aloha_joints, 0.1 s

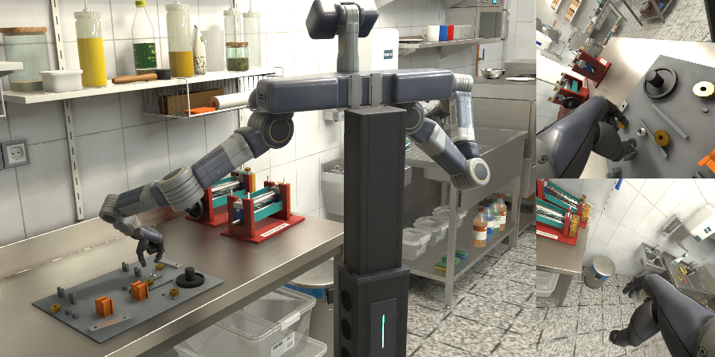R joints 99 52 -31 115 73 -115 -14, 282 -461 362, 0 0 -100, 100 1 0, 70, tips 15 4 124, 24 89 126, 6 89 125, -10 41 65, -22 39 59. L joints 98 65 -99 56 114 -75 -125, 324 534 69, 20 7 -98, -33 94 0, 14, tips 15 -26 124, 15 -67 125, 7 -43 75, -10 -40 66, -21 -39 59. Torso joints 785. Base. Camera -1357 740 768, 91 -33 -26, -35 -94 -3
[1.711, 1.134, -1.732, 0.973, 1.983, -1.316, -2.179, 0.15, 0.015, -0.026, 0.124, 0.015, -0.067, 0.125, 0.007, -0.043, 0.075, -0.010, -0.040, 0.066, -0.021, -0.039, 0.059, 1.724, 0.908, -0.546, 2.005, 1.280, -2.013, -0.242, 0.73, 0.015, 0.004, 0.124, 0.024, 0.089, 0.126, 0.006, 0.089, 0.125, -0.010, 0.041, 0.065, -0.022, 0.039, 0.059, 0.785, 0.000, 0.000, 0.000]

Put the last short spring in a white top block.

[1.708, 1.126, -1.732, 0.966, 1.978, -1.311, -2.182, 0.15, 0.015, -0.026, 0.124, 0.015, -0.068, 0.125, 0.007, -0.043, 0.075, -0.010, -0.040, 0.066, -0.022, -0.039, 0.059, 1.724, 0.908, -0.546, 2.005, 1.280, -2.013, -0.242, 0.73, 0.015, 0.004, 0.124, 0.024, 0.089, 0.126, 0.006, 0.089, 0.125, -0.010, 0.041, 0.065, -0.021, 0.039, 0.059, 0.785, 0.000, 0.000, 0.000]
